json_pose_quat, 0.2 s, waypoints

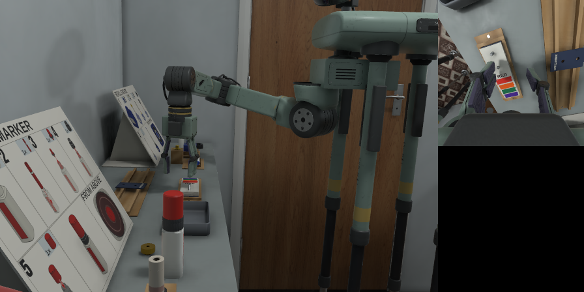R 612 125 76, 0 0 -100, 97 -23 0, 62. Base. Camera 490 1203 359, 1 -98 -20, -100 -2 3
{"arm": {"position": [0.612, 0.125, 0.076], "rotation": [0.002, -0.784, -0.620, -0.001], "gripper": 0.062}, "base": [0.000, 0.000, 0.000]}

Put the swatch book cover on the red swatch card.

{"arm": {"position": [0.642, 0.116, 0.076], "rotation": [0.002, -0.879, -0.476, -0.001]}}
